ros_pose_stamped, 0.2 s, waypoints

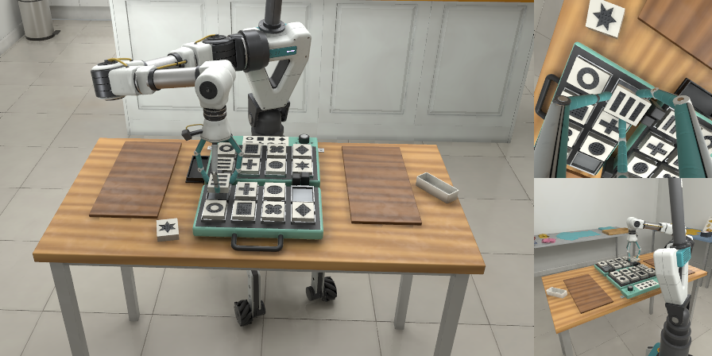R 519 -348 84, 1 0 -100, -92 40 0, 55, tips 0 -30 198, 31 17 199, -32 17 199. Base. Camera 1865 -729 976, -79 31 -53, 36 93 0
pose: {position: {x: 0.5190, y: -0.3484, z: 0.0840}, orientation: {x: -0.548, y: 0.836, z: 0.000, w: 0.003}}
gripper: {position: 0.0552}
thumb: {thumb_x: 0.0000, thumb_y: -0.0304, thumb_z: 0.1980}
index: {index_x: 0.0313, index_y: 0.0169, index_z: 0.1991}
middle: {middle_x: -0.0319, middle_y: 0.0168, middle_z: 0.1988}
base: {forward: 0.0000, left: 0.0000, turn_left: 0.000}

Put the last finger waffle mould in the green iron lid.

pose: {position: {x: 0.5188, y: -0.3493, z: 0.0822}, orientation: {x: -0.548, y: 0.837, z: 0.000, w: 0.003}}
gripper: {position: 0.0404}
thumb: {thumb_x: 0.0000, thumb_y: -0.0218, thumb_z: 0.1962}
index: {index_x: 0.0086, index_y: 0.0092, index_z: 0.1932}
middle: {middle_x: -0.0100, middle_y: 0.0085, middle_z: 0.1937}
